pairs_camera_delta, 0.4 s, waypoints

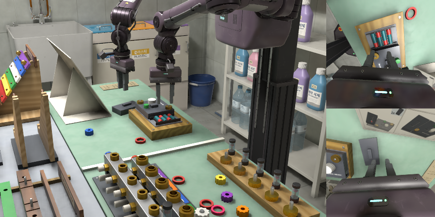R -166 -91 1652, 0 93 36, -65 -28 71, 27. L 7 -31 1460, -1 93 37, -100 3 -9, 35. Base. Camera 613, 0 -93 -37

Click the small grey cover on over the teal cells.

R: position x=+18 y=+47 z=-23 rotation rx=-0.2 ry=+0.0 rz=+0.0 grip=+2 | L: position x=+64 y=+35 z=-87 rotation rx=-0.1 ry=+0.2 rz=-0.1 | base forward=+0 left=+0 turn_left=+0.0
